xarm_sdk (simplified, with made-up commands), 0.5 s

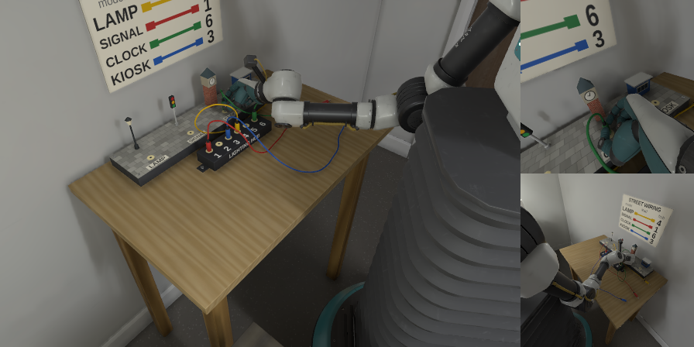R 595 -359 45, 76 17 -63, 21 -98 -2, 1, tips 20 36 107, 19 57 108, 7 45 63, -10 43 56, -22 42 51. Base. Camera 362 514 633, 11 -72 -69, -99 -14 -1
arm.set_servo_cartesian([595.1, -358.9, 44.9, -178.6, -51.1, 11.0])
arm.set_gripper_position(7)
arm.move_thumb(19.7, 35.5, 107.0)
arm.move_index(18.7, 57.5, 107.9)
arm.move_middle(6.5, 45.2, 62.8)
arm.move_ring(-9.8, 42.9, 55.9)
arm.move_little(-21.8, 41.8, 50.8)
base.move(0.0, 0.0, 0.0)

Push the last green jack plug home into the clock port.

arm.set_servo_cartesian([592.5, -358.6, 36.3, -178.2, -50.8, 10.6])
arm.set_gripper_position(0)
arm.move_thumb(22.3, 63.6, 84.7)
arm.move_index(24.6, 31.8, 86.9)
arm.move_middle(6.6, 44.5, 62.5)
arm.move_ring(-9.9, 43.0, 55.4)
arm.move_little(-21.1, 41.0, 51.5)
base.move(0.0, 0.1, 0.0)
